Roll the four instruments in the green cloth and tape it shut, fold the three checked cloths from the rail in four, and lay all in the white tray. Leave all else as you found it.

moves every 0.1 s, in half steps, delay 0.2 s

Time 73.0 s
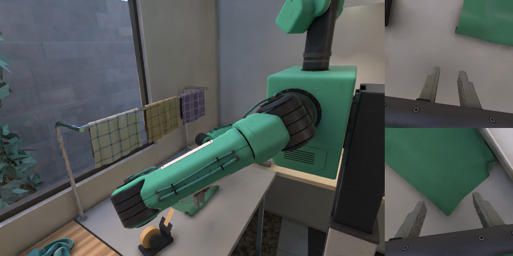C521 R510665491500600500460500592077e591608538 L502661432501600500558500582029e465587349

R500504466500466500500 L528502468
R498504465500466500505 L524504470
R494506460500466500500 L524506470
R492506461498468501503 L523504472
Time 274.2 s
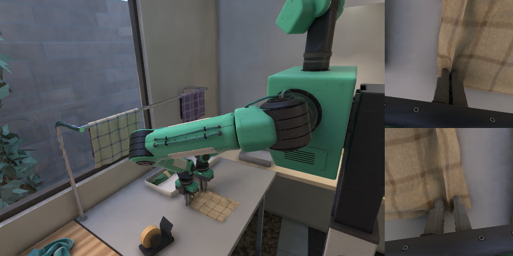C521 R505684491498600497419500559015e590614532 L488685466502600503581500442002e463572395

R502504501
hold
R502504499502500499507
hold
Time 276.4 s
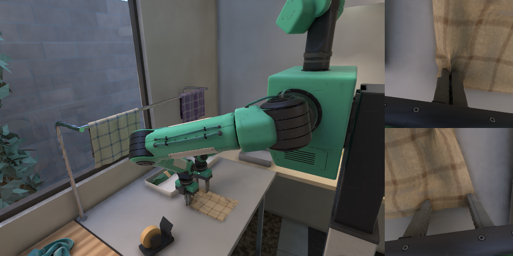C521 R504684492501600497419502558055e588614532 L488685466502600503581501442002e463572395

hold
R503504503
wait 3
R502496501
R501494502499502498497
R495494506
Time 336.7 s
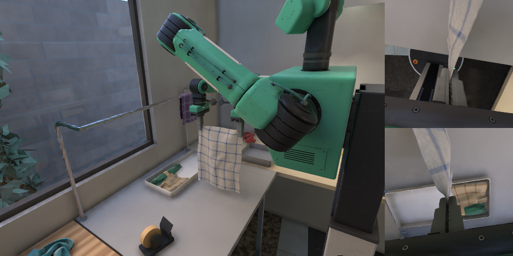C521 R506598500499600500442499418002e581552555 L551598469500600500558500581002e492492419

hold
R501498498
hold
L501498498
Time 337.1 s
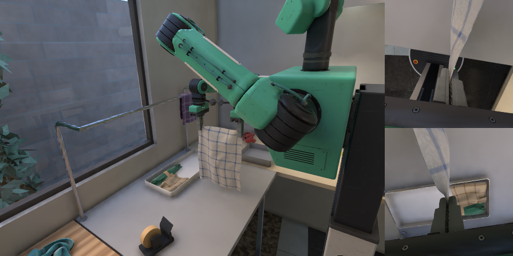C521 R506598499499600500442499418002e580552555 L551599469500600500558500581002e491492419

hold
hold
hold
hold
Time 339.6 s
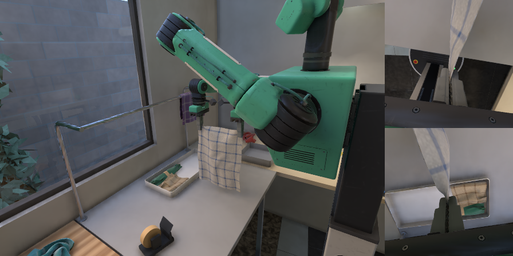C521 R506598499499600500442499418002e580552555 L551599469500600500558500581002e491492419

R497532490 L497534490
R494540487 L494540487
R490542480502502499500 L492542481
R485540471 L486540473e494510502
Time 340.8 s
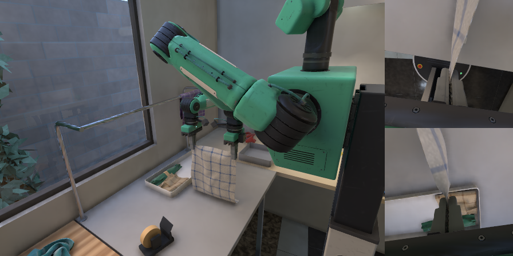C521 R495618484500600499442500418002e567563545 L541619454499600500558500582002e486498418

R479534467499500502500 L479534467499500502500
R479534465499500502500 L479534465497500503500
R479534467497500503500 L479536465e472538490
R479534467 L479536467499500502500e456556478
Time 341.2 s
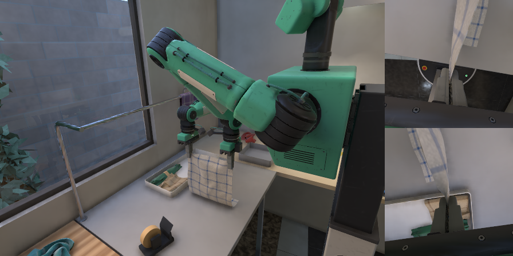C521 R490626477499600498442497419002e562567540 L536627447498600498558502581002e484501418

R479536467499500502500 L479536467499500502500e449564470
R479536467499500502500 L479536467497500503500e453566468
R479534467 L481536466e455568463
R480534468497500503500 L481534466e457568455
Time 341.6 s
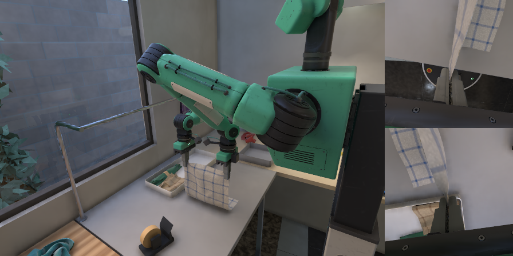C521 R485634470497600496442495419002e558572534 L531635440497600496558505581002e475512414

R480534468 L479534467497500503500e459562454
R481536466 L479536467e465562454
R483534472497498503500 L483536472497498503500e470564457
R496536489494498506500 L495538489494498506500e483570484
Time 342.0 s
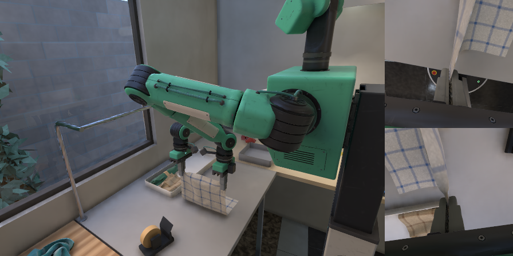C521 R480642463496600494442493419002e554577528 L526643433496600494558507581002e466526406

R511536509490500507500 L510538512490500507500e500570521
R521534527486500510500 L520536525486500508500e509572537
R525532534486500510500e546524540 L524530532486500510500e515570541
R526530532486500508500e547520538 L524530530486500510500e520566544
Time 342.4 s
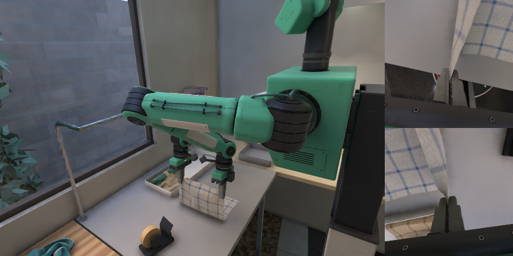C521 R479649461493599490443488419002e555583526 L525651431493599490557513581002e463541403

R525530528486500508500 L523530528488500510500e528556550
R523530528486500510500 L523532528488500510500e535542558
R524532530488500510500 L522532531488500510500e537532560
R524530530488500508500 L522530531488500508500e537530553
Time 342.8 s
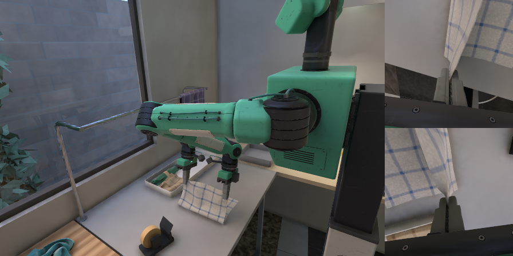C521 R485657469485597478444474421002e566587535 L530658439485597479555526579002e467555413

R523534528490500507500 L523532528490500507500e538532549
R523536527490500507500 L523534528492500507500e539534545
R523534527492500507500 L521534527492500507500e539534540
R523534527492500507500 L518536526492500507500e541534538
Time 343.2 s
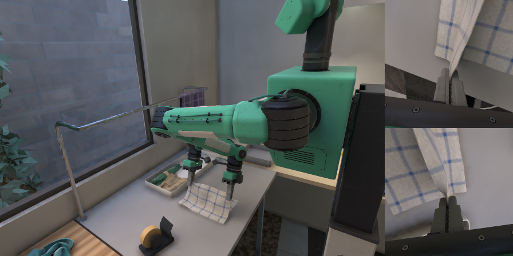C521 R489665476479593471446464424002e576593540 L535666445479593471554536576002e476562425

R521534527492500507500 L518536526492500507500e539538532
R520532523493502504500 L518532524494502506500e531546518
R517526520493502504500 L517526520495502504500e522554504
R512518513495500504500 L510518514497500503500e513544496
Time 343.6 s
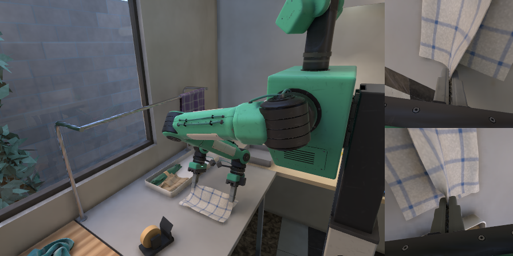C521 R494672482475590465448456427002e586597544 L539673452475590465551544574002e485570434

R506510506 L506512506497500503500e508532493
R504504501 Le505518496
hold
hold
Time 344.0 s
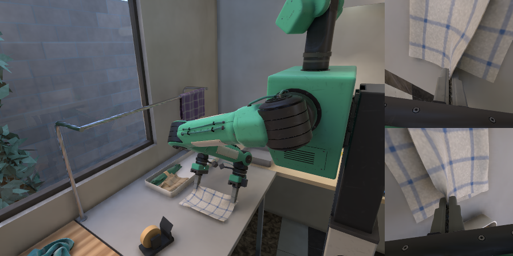C521 R496676485473588462448453428002e591599545 L541677455473588462551547572002e489579434

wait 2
R500498500 L502500501
R501500504 L504500507500498500500
R503502510500498500500 L506502513501498498500
R505504515498496501500 L508504519501498498500
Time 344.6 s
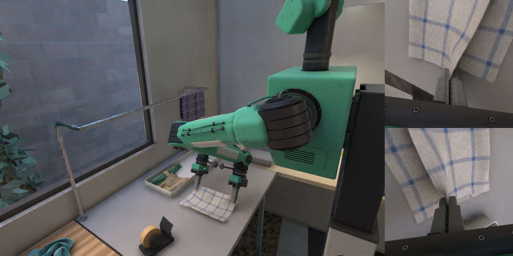C521 R496676485473588462448453428002e591600545 L541677455472588462551547572002e489580434

R503504518 L508506520502498499500
R503504518501498502500 L509506522504498499500
R503504518501496502500 L509506522504498499500
R503506518 L509506522503496497500e508520498
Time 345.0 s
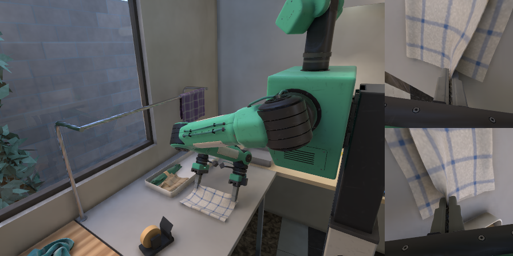C521 R496677488474588461450453428002e592600546 L543678459474589462550546573002e491581435

R503512516 L508510519503498497500e505528490
R504514513 L507514515505500496500e505530488
R503510510 L505512509
R503506503 L503508503504500499500
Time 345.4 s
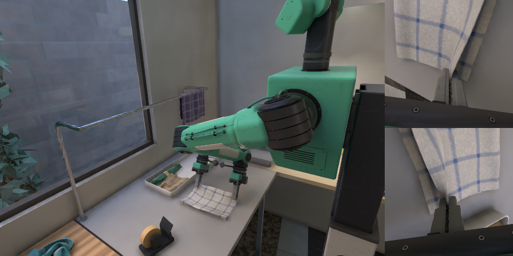C521 R497679492474588460451452427002e594600546 L545680464477590464550543575002e492585435

R502502499 L501504502
hold
hold
hold
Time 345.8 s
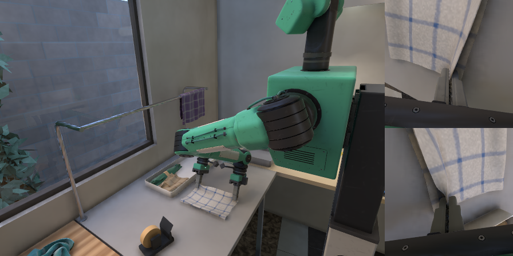C521 R498681494474588460451452427002e595600546 L546683466478592466551540576002e493588434

R499498498502498499510 L501498496500500500510
R499498496
R499496496502500499500 L499496496
R502496499503500497505 L499494498502498499506
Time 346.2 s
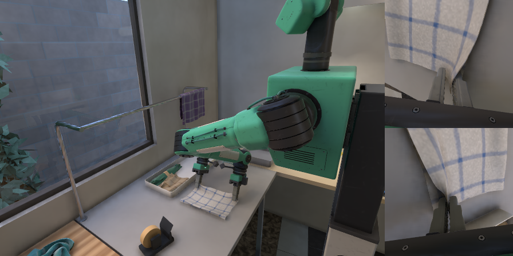C521 R497681494474588461452453426012e594600546 L546683466478592466551540576012e493588434

R506492506510500493500 L506492505509498495500
R510490512517500488504 L510492512516500491503
R511486515521502487500 L510488512517504488500
R512484513523504485503 L507482510519504488504
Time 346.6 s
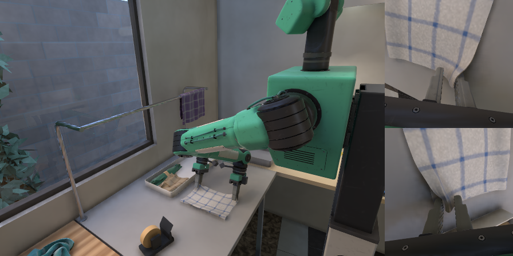C521 R498681495476590464451457425017e593599546 L546682466480593468550538578018e492587433

R509478510521508485500 L502476506519508486500
R506472506519510486504 L498472499515510487503
R506470505521512485500 L494470495515512489500
R505468503519512486500 L494470495514512490500
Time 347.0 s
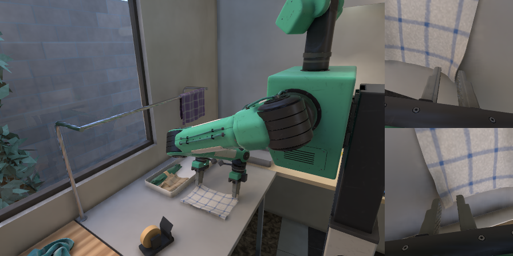C521 R500677498486597481443476421028e588594547 L547678469489598483557520579028e486585428

R504472501515510489500 L494476495512510492500
R504480501512508492500 L495482497509508495500e481482485
L499490498505504496500
R502496499501502498500 L501496498501502498503
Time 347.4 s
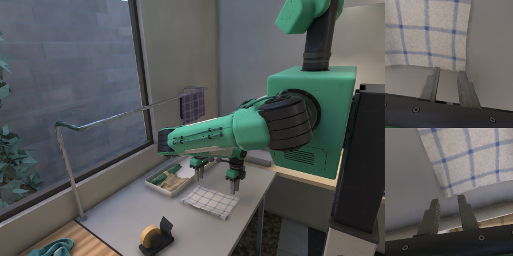C521 R501671499494600494435491424028e583589547 L545672468494600494565509576028e479581422

hold
hold
hold
hold
R501498498500502500500 L496498495500504500500
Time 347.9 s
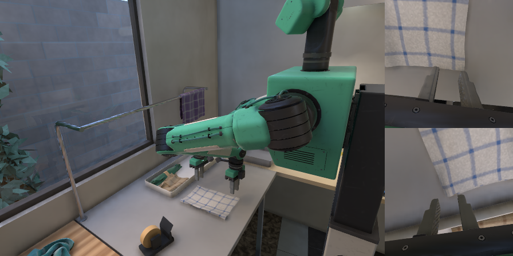C521 R501670500496600495434494425028e581589546 L545671468496600495566507575031e478580421

R501498498500508500503 L489498491500508500500
R502498499502516499500e495496497 L479496486500514500500
R502496499501522498500 L471494480501522498503
R499496498501528498500 L463492474501530498500
R501498498501532498504 L458494471501532498500
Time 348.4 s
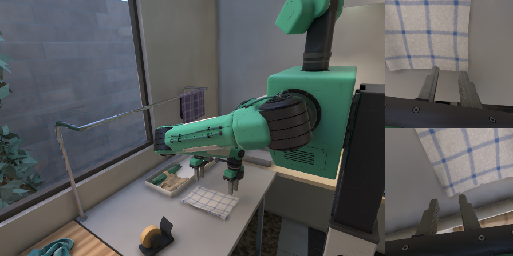C521 R501670500496600496430494429031e581589546 L543671467495600495570507571031e476578420

R502496499503534497500 L454492472501534498500
R502494499501534498500 L456492472501534498503e471464465
R501496498501534498500 L456492472501534498500e472464465
R502496499501534498503 L456494472501532498500e476470463
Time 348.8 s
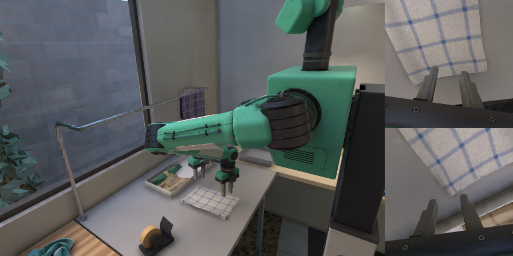C521 R501670500497600498415496447035e581589545 L534670461497600497585505552034e470573412

R501496498501532498500 L456494474501532498500e476468461
R503498497501532498500 L454494474501534498503e478466463
R503498497502532499500 L455494482501534498500e484472469
R502498499502534499500 L453496489501534498500e484484463
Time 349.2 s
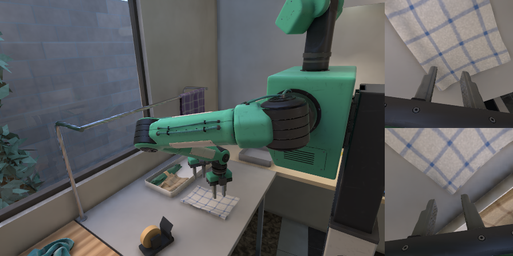C521 R501669500498600498405498468038e581591545 L525669456498600499595502532037e465565404

R502498499501534498500 L451498498501534498500e488502460
R502498499501534498500 L452500506500532500500e492500473
R502500499502534499500 L451500511500532500500e495486489
R504500499500534500500 L450502515500534500500e497484497
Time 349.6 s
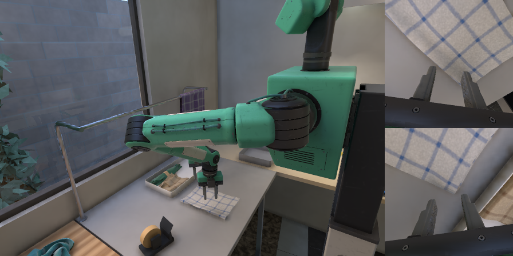C521 R502669500500600500400500495038e581592544 L513668454500600500600500504040e461561396

R503500497500534500500 L448502520500534500500e497498490
R501500498500532500500 L450502520501534502500e497512484
R501502496500530500500 L447502518501534502500e499512490
R501502496500528500500 L447504518500534500500e499500498
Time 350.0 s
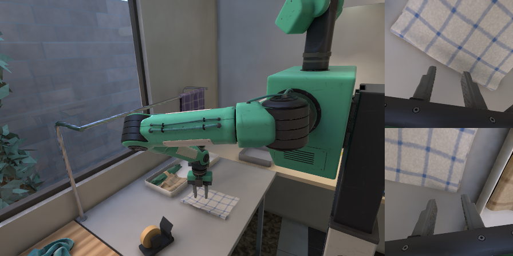C521 R502670499500600500402500521038e582594543 L502669457500600500598500479040e460559394

R501504496500530500500 L451506523502532499500
R501508496499530498500 L456510526501528498500
R497514490498526499500 L461518529501524496500
R494516487496522499500 L468524531501518496500
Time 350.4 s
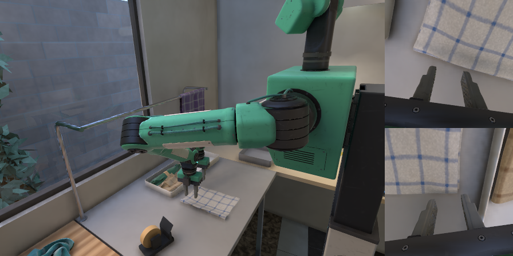C521 R502671499500600500409500542038e582596542 L491670462500600500590500456040e460560392

R496516489495514497500 L478522525501512496500
R498510492496508499500 L488512516501508498500
L495506506
R501500498500500500500
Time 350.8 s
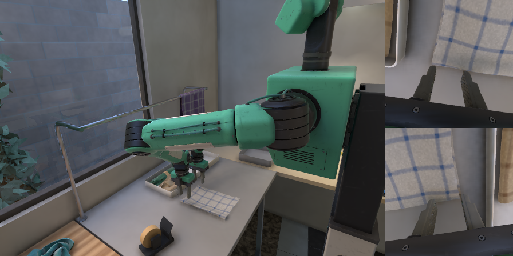C521 R500674497502600496418504557038e582600539 L483675468504600499582496444040e461564395

L502498499
R502498499
hold
hold
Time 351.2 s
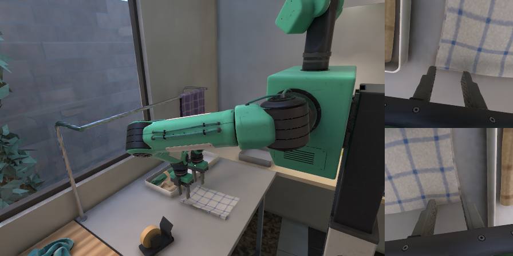C521 R500675496502600495418504558038e582600539 L483676469504600500581496442040e462565396

L502498499
R502498501
hold
L502498499
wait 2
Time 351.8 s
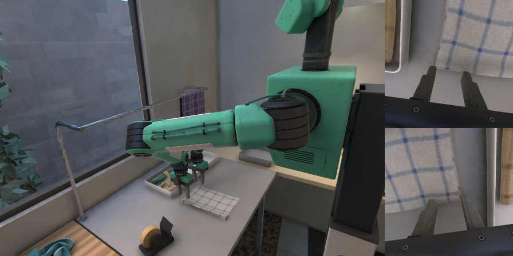C521 R500675497502600495418504558038e582600539 L483676469504600500582496442040e462565396

R502502499 L502502501
R502508499 L501508502
R500516500 L501516504e507512515
R498524499 L499522504e508518514
R498526499 L500526506e509520516
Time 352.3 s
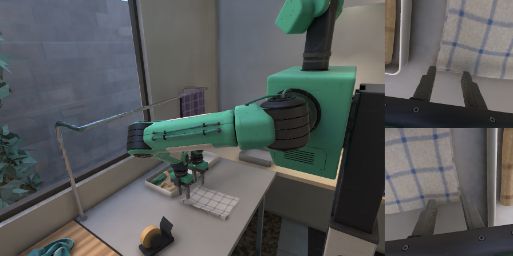C521 R500676497502600496418504558038e582601539 L482677470504600500582496442040e462566396

R499524498501502502500 L500526506
R500518500 L501518504
R500510500 L501510502
R502504499
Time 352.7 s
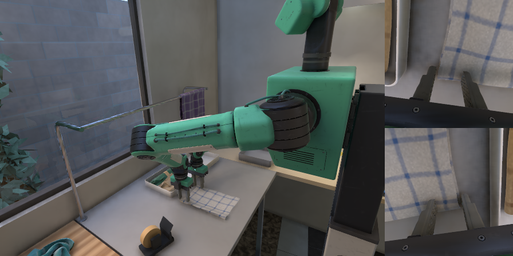C521 R499681497501600496419504558038e581603537 L482683471504600500581496442040e463569399

hold
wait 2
R502500499 L502500499
R502504499 L502502499
R501506498 L504506499
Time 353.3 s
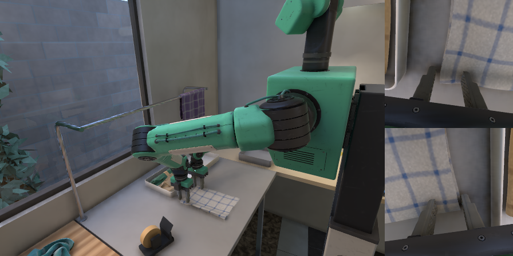C521 R499683497501600496419503558038e581604536 L482684471504600500582496442040e464571400

R501506498 L503506497
R502506499 L501506498
L500506500
R502506499 L502506499
